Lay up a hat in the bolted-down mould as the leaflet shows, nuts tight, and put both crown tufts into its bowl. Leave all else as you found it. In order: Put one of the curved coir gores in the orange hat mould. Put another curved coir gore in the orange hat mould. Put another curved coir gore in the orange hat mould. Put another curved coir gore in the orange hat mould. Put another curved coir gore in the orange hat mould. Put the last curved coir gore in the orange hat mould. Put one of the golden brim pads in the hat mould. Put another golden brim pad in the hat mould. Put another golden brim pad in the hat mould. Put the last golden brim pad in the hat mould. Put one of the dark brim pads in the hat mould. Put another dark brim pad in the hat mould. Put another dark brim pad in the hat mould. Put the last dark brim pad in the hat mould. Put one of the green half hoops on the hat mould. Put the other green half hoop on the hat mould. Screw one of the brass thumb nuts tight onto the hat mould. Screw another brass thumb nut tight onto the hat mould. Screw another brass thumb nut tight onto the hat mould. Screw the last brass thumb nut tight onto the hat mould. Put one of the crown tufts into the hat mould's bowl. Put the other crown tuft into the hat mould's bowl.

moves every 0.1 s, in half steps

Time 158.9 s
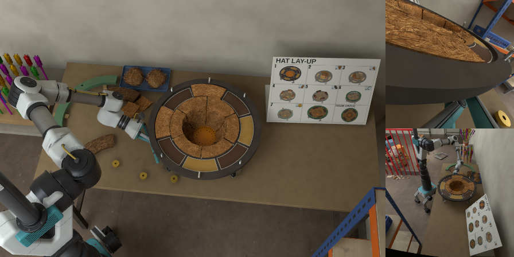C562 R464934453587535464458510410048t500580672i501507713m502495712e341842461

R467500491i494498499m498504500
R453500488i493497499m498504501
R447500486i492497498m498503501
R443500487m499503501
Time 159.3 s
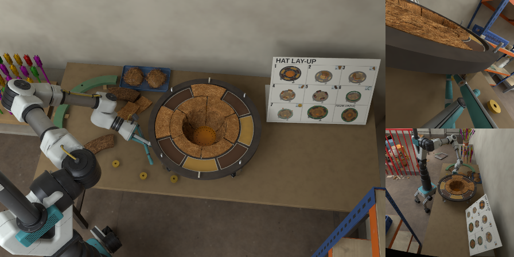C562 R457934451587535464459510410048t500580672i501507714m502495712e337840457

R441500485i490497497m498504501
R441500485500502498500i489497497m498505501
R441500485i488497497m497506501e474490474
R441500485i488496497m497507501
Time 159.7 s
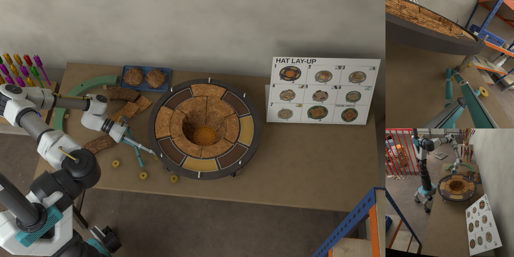C562 R448934449587534464458510410048t500580672i500507713m501496712e331839452

R441500485i487496497m497507502
R441500485i486495496
R441502485i486495496m497508502
R439502485
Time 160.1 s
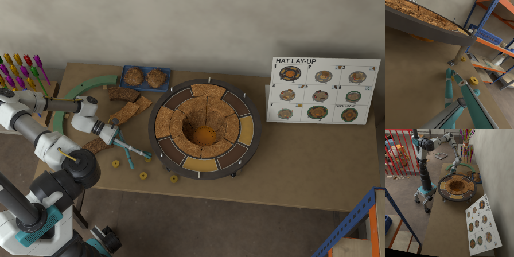C562 R438934447587534464458510410048t500580672i500507713m501496712e327837446

R441502485i485494495m496509501
R441502487500502500500i484494495
R443500487i483493495m496510502
R453498490500502496500i483493495m496510502
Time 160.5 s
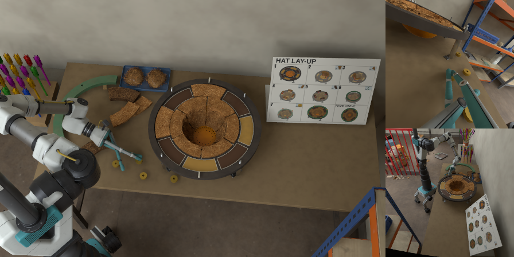C562 R429934445587533463458510410048t500580672i499507713m500496712e322835441

R465490493498500494500
R480478496497500490500i483492494
R490460497495500490500m501503500
R496428498i497494499m504501499e493460487
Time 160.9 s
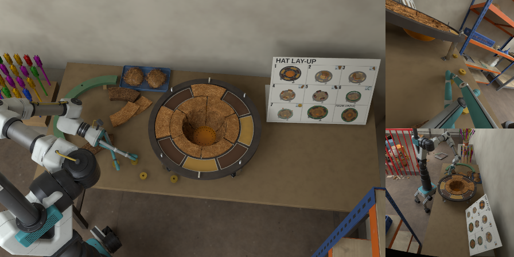C562 R425929444589528463458510410053t500580672i489509711m495496713e320836436

R500396498i503496501e497424486
R500368498i506497501m503503500e496396474
R500356496i505497501
R500360496e516376479
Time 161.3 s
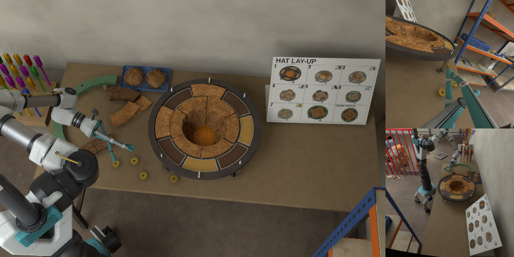C562 R425908444589527463459510410050t500580672i495508712m501495712e319820432

R500376496e525382484
R502408496e532406499
R502438496e524440500
R500466496
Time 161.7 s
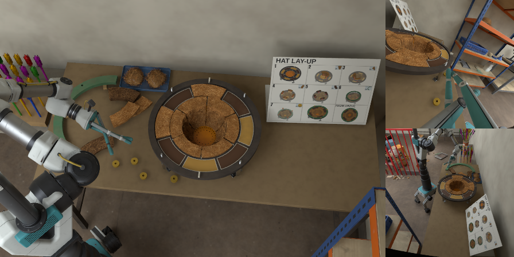C562 R425893444588528462458510410049t500580672i496508713m501496712e323801429

R500484498
hold
hold
hold
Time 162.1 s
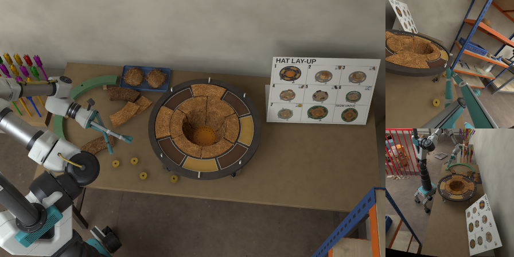C562 R425892444589527462458510410049t500580672i496508713m501496712e324800429

R521498482500500502500
R543498464498500506500
R575498438495500510500e529484532
R598500422493500513500e540480547
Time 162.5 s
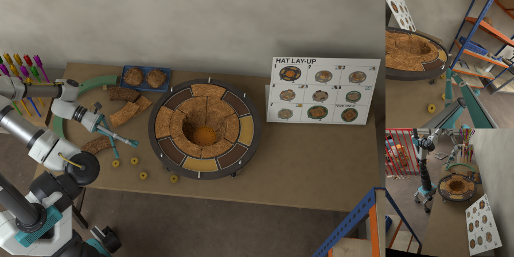C562 R434892438588529462458507410049t500580672i496508713m501496712e325798431

R605514415491500513500
R596536424493500513500
R566568446495500508500
R534596471
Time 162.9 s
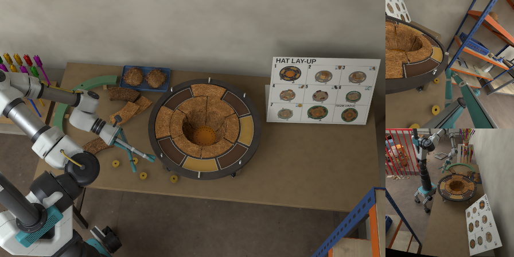C562 R449900427585533460457500410049t500580672i496508713m501496712e332801443

R511614487
R502620496e506614550
R500616496e509606541
R500606496e513596533
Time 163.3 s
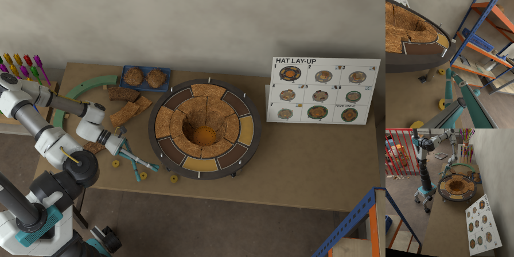C562 R449920426586533460457500410049t500580672i496508713m501496712e332821451

R500582496
R500554498
R500528498
hold
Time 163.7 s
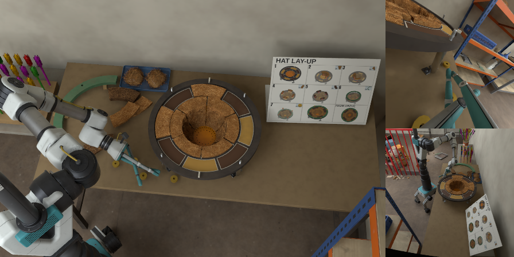C562 R449929426585533460457500410049t500580672i496508713m501496712e333832454

hold
hold
hold
R522498494
R546500492500498502500
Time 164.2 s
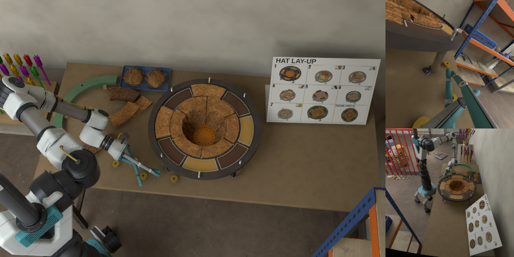C562 R451930426585534460458500409049t500580672i496508713m501496712e334832454

R565500489
R573502488
R571502488
R567502488500498500500
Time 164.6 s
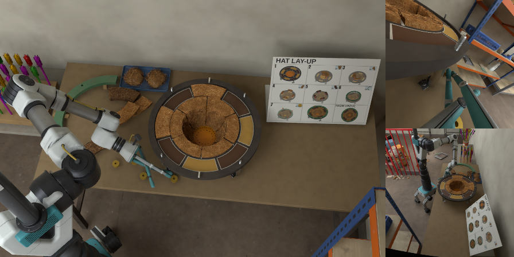C562 R463930425585534460458500409049t500580672i496508713m501496712e340837460

R547506490500498502500
R528510494502498506500
R510514495
R502512496502500506500
